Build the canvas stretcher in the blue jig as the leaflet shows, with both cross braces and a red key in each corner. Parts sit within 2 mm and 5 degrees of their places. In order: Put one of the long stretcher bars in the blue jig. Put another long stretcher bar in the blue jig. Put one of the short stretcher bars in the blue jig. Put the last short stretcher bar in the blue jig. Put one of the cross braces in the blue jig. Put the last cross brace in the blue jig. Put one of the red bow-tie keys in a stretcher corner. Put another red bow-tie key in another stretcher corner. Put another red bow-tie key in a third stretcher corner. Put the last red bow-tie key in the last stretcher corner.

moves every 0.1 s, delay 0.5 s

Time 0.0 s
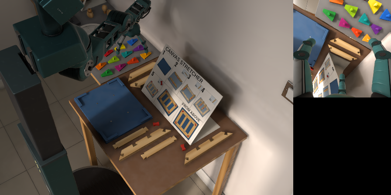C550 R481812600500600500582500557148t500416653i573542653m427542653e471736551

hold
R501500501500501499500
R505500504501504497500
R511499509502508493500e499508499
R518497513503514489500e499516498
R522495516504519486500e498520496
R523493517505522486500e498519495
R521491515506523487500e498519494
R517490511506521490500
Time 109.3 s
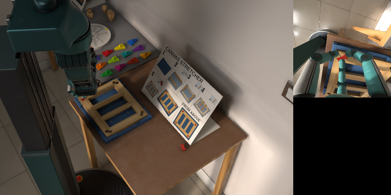C550 R415850551501600500594500535022t500481652i517510653m483510653e438772495

R539500503500470499500
R539500503500470499500
R539499503499470499500
R539500503499471499500
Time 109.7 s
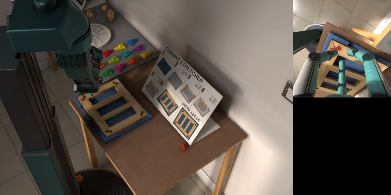C550 R425848552500600500582500557030t500477653i520512653m480512652e440771498

R540500503500470499500
R540500504500470499500
R539500504500470499500
R538500503500470499500
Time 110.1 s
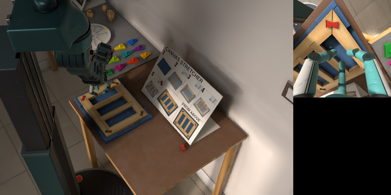C550 R441848553499600501551500586030t500477653i520512653m479512652e445766506

R539500503500470499500
R539500504500470499500
R539500503500470499500
R539500502501470499500
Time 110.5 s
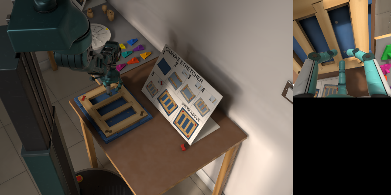C550 R457848554499600500512500599030t500477653i520512653m479512652e450761513

R542500499501470500500
R544501492501471500500
R545501483501472499500
R545501473501474499500
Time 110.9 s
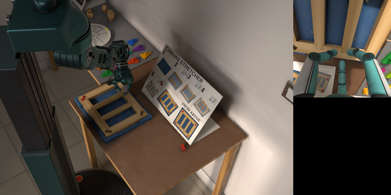C550 R473848555499600499470500595030t500477653i520512653m479512652e455756518

R543500466501478499500
R540500460500482499500
R537500457500486499500
R534501455500488499500
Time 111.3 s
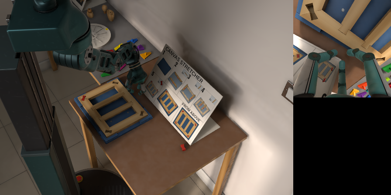C550 R490848553498600500434499575030t500477653i520512653m479512652e460758514

R531501454501491499500
R529501453500493499500
R528500452500494499500
R527500451500494499500
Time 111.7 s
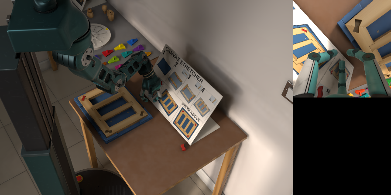C550 R508848539499600500415499553030t500477653i520512653m479512652e462769497

R527500450500495499500
R527500450500495500500
R527500451500495500500
R527500451500495499500
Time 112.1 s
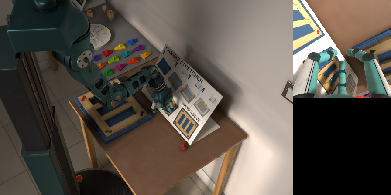C550 R521848521499600500409499542030t500477653i520512653m479512652e461774482

R526502453499496499500
R523504456499496499500
R518509466
R510515480500498500500
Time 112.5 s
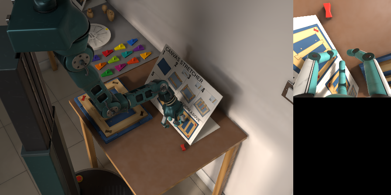C550 R532848500499600500406499535030t500477653i520512653m479512652e461776473

R504515493
R501509498
hold
hold
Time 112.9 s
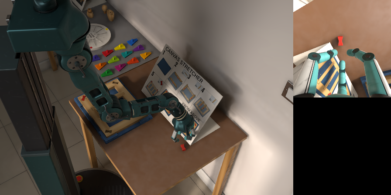C550 R542850482499600500404499529030t500477653i520512653m479512652e464776468

hold
R499501501500500499500
R499503501
R499508500499500499500
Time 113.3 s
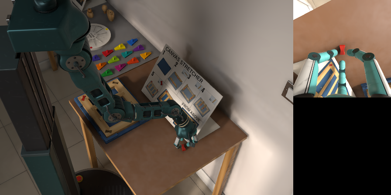C550 R544855478499600500404499528030t500477653i520512653m479512652e467776467

R500511500
R500511500
R501508500
R500505500
R500503500t500503500i497498500m502499500
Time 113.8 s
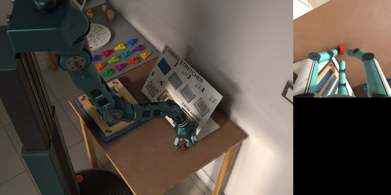C550 R543855478500600500404500528030t500477653i520512653m479512652e466776467

Rt500505500i495497500m504498500
Rt500505500i495497500
Rt500505500i494497499m504498500
Rt500505500i494497499m504498500
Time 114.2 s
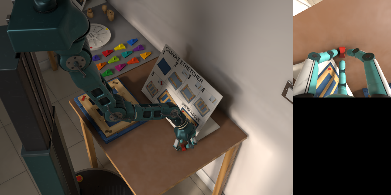C550 R543859478500600499404501528030t500477653i520512653m479512652e468775467

Rt500505500i495497500m504498500
Rt500505500i496498500m504497500
Rt500500499i501500500m504497500
Rt500499499m505497500
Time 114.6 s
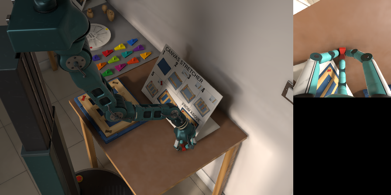C550 R543860478500600499404501528022t500481653i516509653m482510652e468775467

Rt500504498i495497497m503498498
Rt500509497i490494495m505497496
Ri489493495m505497496
Ri490494495
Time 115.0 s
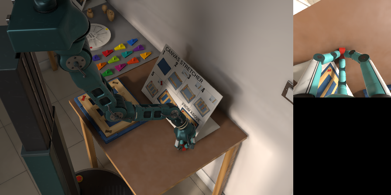C550 R543860478501600499404501528013t500486653i512507653m486508653e468775467

R500496500
R500492500i491494495
R500488500i491494495
R499484500500499500500
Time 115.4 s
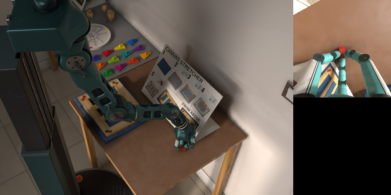C550 R543860478500600499404501528010t500486652i512507652m489506652e468775467

R496478501500497500500
R490476503500494500500i491493495
R475483509500486501500t500508497i490493495
R460491515500479501500t500509496i489492494m507496496
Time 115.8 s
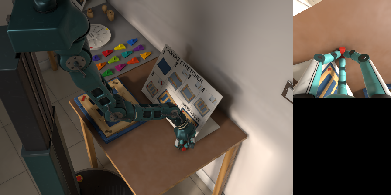C550 R543858478501600499404501528010t500486653i511507653m489506652e468775467

R449498519500478500500t500510496i488491494m508496496
R446500521500482500500t500510495i488491493
R446501523501485501500i488491493
R447500523501486501500i488491492
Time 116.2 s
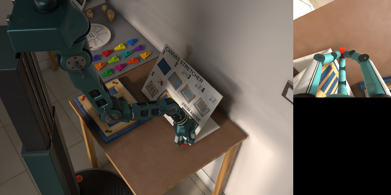C550 R542850479501600499403501524010t500486653i511507653m489506652e462777466

R447501523501486501500i488491493
R447501523500487500500i488491493
R447501524501488500500i489491493
R446501523501487501500i489490493
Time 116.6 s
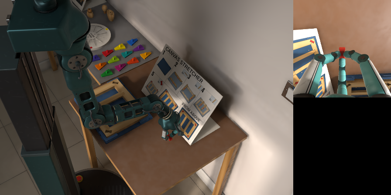C550 R523848486501600499400501496009t500487653i511507653m489506652e445779461

R445501520501486501500i489490493
R444501517500485501500t501510495i489490492
R443501511500482501500t501510495i489490492
R443501503501480501500t501510495i489490492
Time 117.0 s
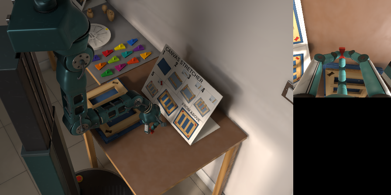C550 R501848495501600499403501477009t500487653i511506653m489506652e432779452

R446502488500477501500t501510495i489490493
R454503478500476502500t501510495i489490493m507496496
R467508477500480502500t501510495i489490493
R479512484501487501500t501510495i489490492
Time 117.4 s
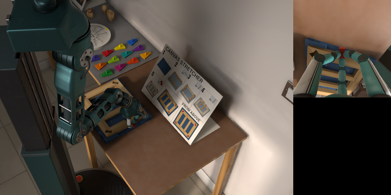C550 R479848503501600499409501458009t500487653i511506653m489506652e431776440

R490510492501493501500t501509496i490491494m505497498
R496504498500498501500t501507497i492492495m503499499
Rt501507497i492492495
Ri491491494
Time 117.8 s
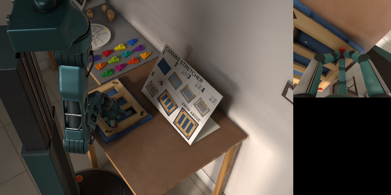C550 R458848500502600499426501432009t500487653i511507653m489506652e439772425

Rt501508496i491491494
Rt501508496i491491494
R501501500500499500500t501508496i491491494
R500501500501499499500t501508496i491491494
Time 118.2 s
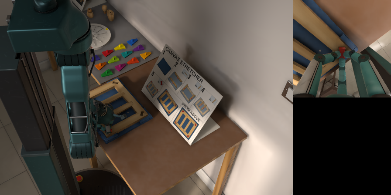C550 R453852495501600500435500424009t500487653i511507653m489506652e444770421

R500502500501499499500t501508496i491491494
R499503500t501508496i491491494
R500503500i491491494
R501502500t501507497i492491495
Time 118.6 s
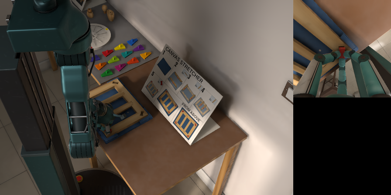C550 R452852496501600500435500424010t500487653i511507653m489506652e444770421

Rt501508496i491491494m505498497
Rt501509496i490490494m506497497
R500503500t501510495i489489493m507496496
Rt501510495i489489493
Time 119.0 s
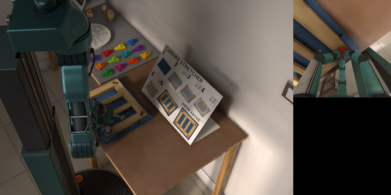C550 R452852496501600501436501423009t500487653i511507653m489506652e444770421

Rt501510495i489489493
Rt501510495i489489493m506497497
Rt501510495i490489493
Rt501510495i490489493
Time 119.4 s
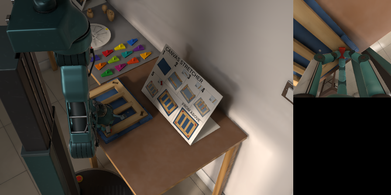C550 R453853496502600501436502423009t500487653i511506652m489506652e444770421

Rt501510495i490489493
Rt501510495i490489493
Rt500505498i495494497m503498499
Rt500500501i499500500m501500500
Rt500499500i501500500m499500500
Rt500498500i501501500m499501500
Rt500497500i502501500m498501500
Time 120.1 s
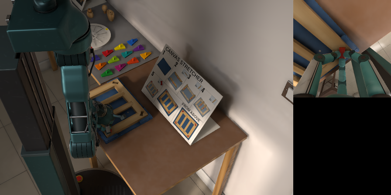C550 R453853496501600501436502423009t500487652i511506652m489506652e444770421

Rt500497500i503502500m497502500
Rt500496500i504502500m496502500
Rt500495500i504502500m496502500
Ri504502501m496502500
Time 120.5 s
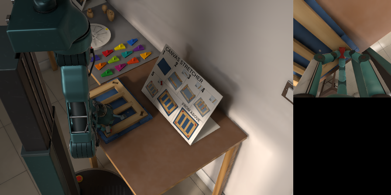C550 R452853496501600501436502423011t500486653i512507653m488507652e444770421

hold
R500499499t500498501
R500494499t500499500i501500500m499500500
R501491502t500504498i495497498m505497498
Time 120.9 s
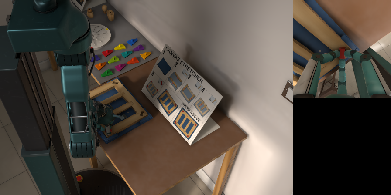C550 R453853496501600501436502423016t500483652i514508652m486508652e444770421

R501492506t500508496i490494495m509495496
R501496509500500501500t500500501i501501501m499500501
R501499510t500499501i501501501m498501501
R501502508499500501500t500496502i506503503m495503503
R501505504
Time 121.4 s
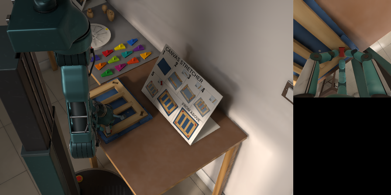C550 R453852496501600501436501423023t500480652i516510652m483510652e444770421

R500506502t500499501
R500506500
R500504500
hold
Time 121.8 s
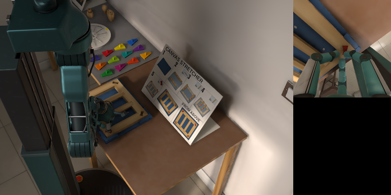C550 R453850499501600501436501423016t500483652i513508651m486508651e442771422

R500502500
Ri502501501
hold
R500498500
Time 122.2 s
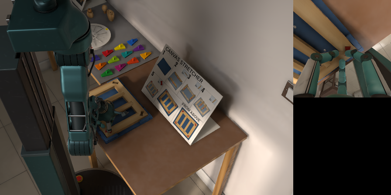C550 R453852500500600500436500423020t500481652i515509652m484509652e442772424

R500492500i502501502
R504486501501502499500t500494500i506504501m495503500
R512481504502506498500t500489500i510506500m490506500
R524478509504511496500t500484500i513508499m486508500
R535474515505517494500t500483499i515509499m485509500
R542472518507521492500t500484500i515509500m485509500
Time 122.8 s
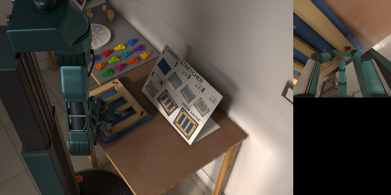C550 R453852500500600500436500423021t500481653i516509652m484509652e442772424

R545471519508522492500t500489500
R546471517509522492500
R546470515509522493500i502501500
R547471512510521493500
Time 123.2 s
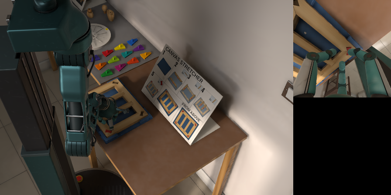C550 R458845501503600503430504428041t500471653i525514653m475514652e439772424

R548471508511521493500
R549472504512521493500
R549473500513521494500
R550474495513520494500
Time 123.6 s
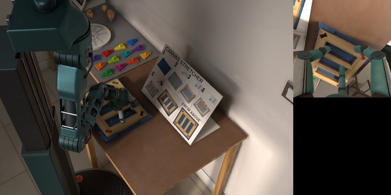C550 R476833509515598511413518453073t500455653i539523653m461522652e433774431

R550474492513519495500
R550475489514518495500
R550476487515517495500
R549477484515517495500
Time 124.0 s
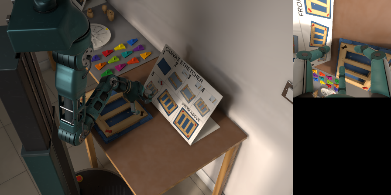C550 R496821513528594520406531485075t500454653i539523653m460523652e431777441

R548477483515516496500
R549477481516515496500
R548479479516515497500
R548479478516514497500
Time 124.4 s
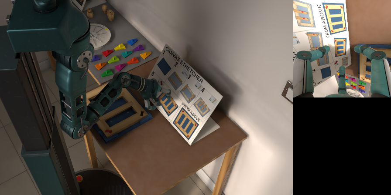C550 R516811510540587528408536517075t500454653i539523653m460523652e432778450

R548479478516514497500
R548479478517513498500
R548479479518512498500
R548479478518512498500
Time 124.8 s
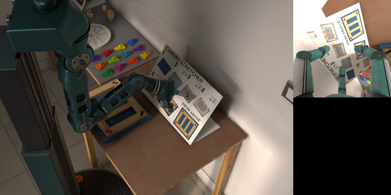C550 R537801504551578536417534544075t500454653i539523653m460523652e438779458

R547479478518511498500
R542481481516510499500
R533485485512507500500
R521491491508505500500
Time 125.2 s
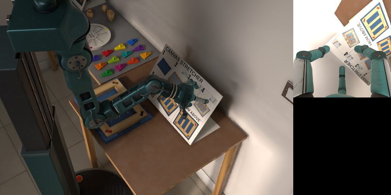C550 R557792495561567543429523566075t500454653i539523653m460523652e450779462

R509496496
R501499499
hold
hold
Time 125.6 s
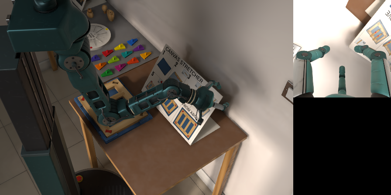C550 R576784487569554548440505580075t500454653i539523653m460523652e464776463

hold
hold
R500504500e500504500
R500509500e500509500
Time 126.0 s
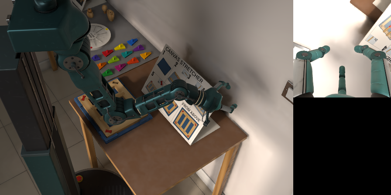C550 R582781484571550549444499583075t500454653i539523653m460523652e469775463

R500516500e500516500
R500521500e499520500
R500526500e498523500
R500527500e498523500
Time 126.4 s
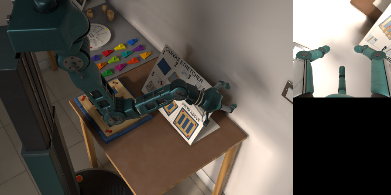C550 R582781484571550549444500583075t500454653i539523653m460523652e469775463

R500525500e499523500
R500522500e500522500
R500522500e500522500
R500522500e500522500
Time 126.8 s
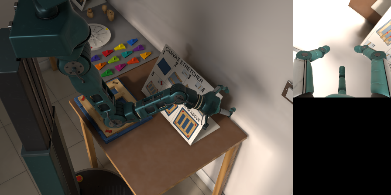C550 R582788484571550549444500583075t500454653i539523653m460523652e469781463

R500522500e500522500
R500522500e500522500
R500521500e500522500
R500520500e500522500
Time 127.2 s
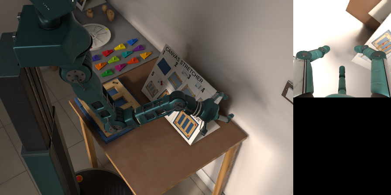C550 R582799484571550549444500583075t500454653i539523653m460523652e468790463

R500521500e500522500
R500522500e500522500
R500522500e499522500
R500520500e500522500
